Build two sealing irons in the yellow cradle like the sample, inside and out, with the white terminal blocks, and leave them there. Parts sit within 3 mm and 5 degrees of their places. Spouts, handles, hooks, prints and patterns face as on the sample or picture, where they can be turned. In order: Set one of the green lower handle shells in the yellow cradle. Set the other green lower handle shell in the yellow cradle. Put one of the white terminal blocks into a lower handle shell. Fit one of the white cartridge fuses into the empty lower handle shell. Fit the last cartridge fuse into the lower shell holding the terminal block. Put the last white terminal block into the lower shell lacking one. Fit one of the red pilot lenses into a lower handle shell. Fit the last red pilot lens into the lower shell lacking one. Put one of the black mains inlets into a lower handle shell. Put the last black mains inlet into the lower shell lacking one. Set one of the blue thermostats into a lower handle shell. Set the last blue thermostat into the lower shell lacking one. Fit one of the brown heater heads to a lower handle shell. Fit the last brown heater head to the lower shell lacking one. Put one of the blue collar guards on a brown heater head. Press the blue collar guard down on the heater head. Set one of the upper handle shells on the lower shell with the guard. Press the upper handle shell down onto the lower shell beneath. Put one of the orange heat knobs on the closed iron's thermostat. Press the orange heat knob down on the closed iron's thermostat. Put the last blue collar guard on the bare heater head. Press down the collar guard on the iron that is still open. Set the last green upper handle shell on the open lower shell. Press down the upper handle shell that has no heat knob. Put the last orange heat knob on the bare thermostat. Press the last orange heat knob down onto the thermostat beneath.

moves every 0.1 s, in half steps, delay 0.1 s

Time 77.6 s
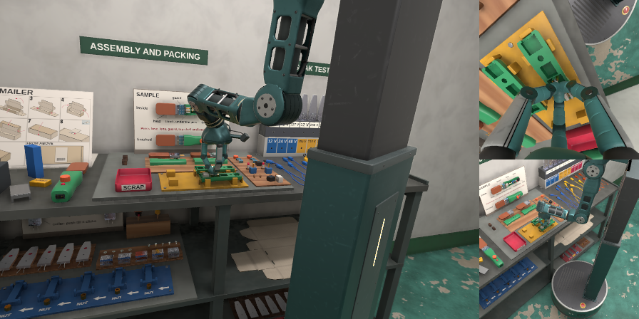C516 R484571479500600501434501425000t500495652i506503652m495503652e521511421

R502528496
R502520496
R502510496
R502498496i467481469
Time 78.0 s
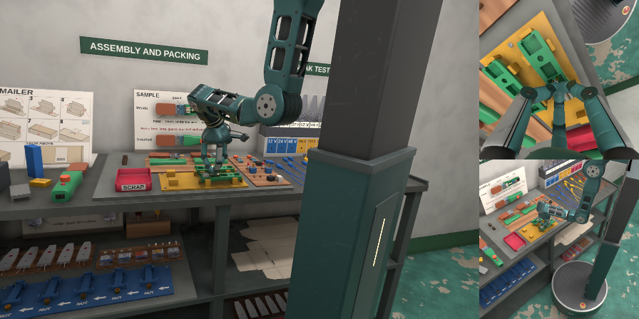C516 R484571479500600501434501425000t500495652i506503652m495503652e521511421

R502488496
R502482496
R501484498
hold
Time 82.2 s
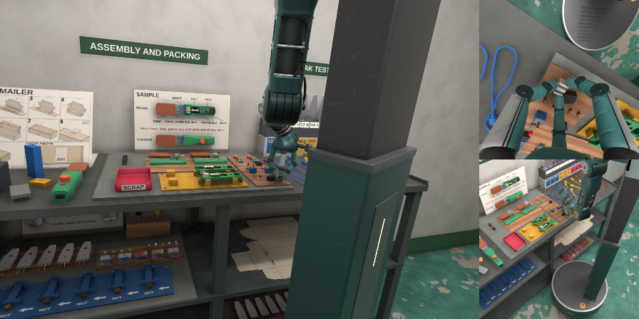C516 R542577497500600500405500468020t500488653i518511654m482511654e524511426

Rt500507496i491495494m509495495
Rm510494494
hold
hold
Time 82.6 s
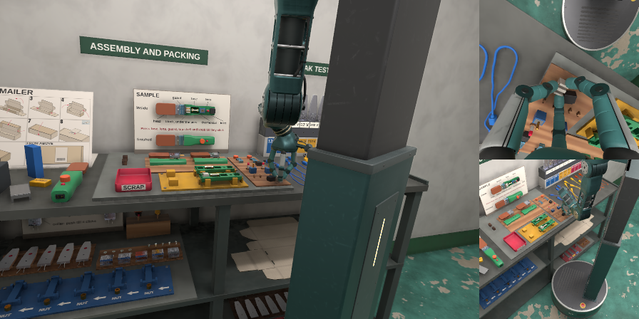C516 R542578497500600500405500468019t500489652i518510653m482510653e524511426

R500484500t500501500i498499500m501499499
R499468502500502500500i497498500m502499499
R491458500500512500500t500502500i496498500m503498499
R478456501500526500500t500503500i494496499m505497499
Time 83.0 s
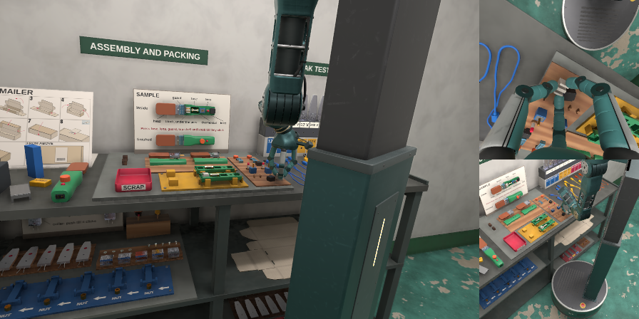C516 R542574497500600500405500469020t500489653i519511653m481511653e524511426

R461462500501546498500t500504499i492496497m507496498
R449472501500562500500t500505498i491495496m508495497
R448482503500562500500
R452488509502554501500
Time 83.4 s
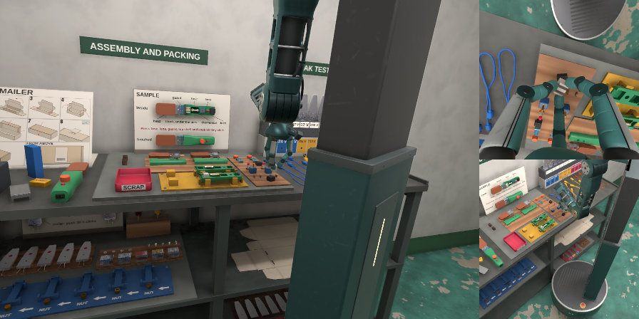C516 R534567497500600501400500499019t500489654i518510654m482511653e523511430

R454494530512546503500t500501499i499499499m502499499
R451496550521542507500t500501498i498499497m503498498
R448496562526542512500t500502497m504497497
R444498567528544515500t500503496i496497496m506497496
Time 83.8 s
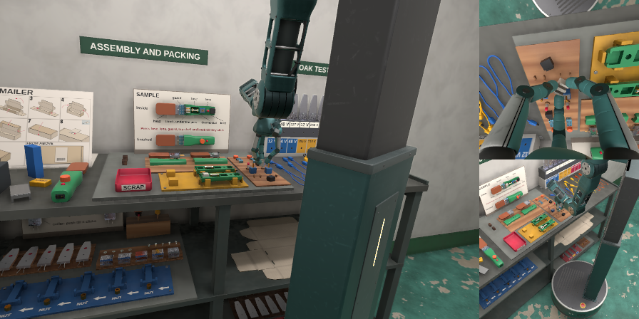C516 R523565505499599512407495537020t500489653i519511653m481511653e519508441

R439500562529548519500t500504497i494496496m507496496
R436498554526552525500i492495497m508495497
R436498544520558529500
R439498534515562531500
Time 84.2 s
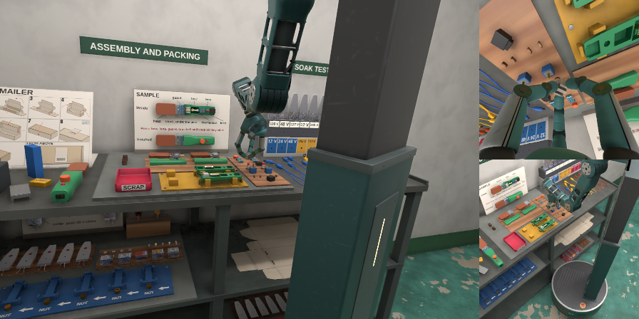C516 R511565517493595530425476561019t500489651i519511651m482510652e517507446

R439498523509566533500
R440498510503570532500
R444496499495570531500
R447496487489570530500
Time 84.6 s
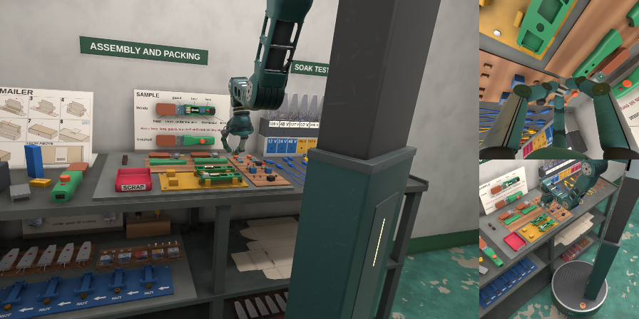C516 R496564522490591541475458587019t500489651i518511652m482510652e515505450

R452496476481570527500
R456496467474568523500
R459496455470564517500
R463494446468560512500
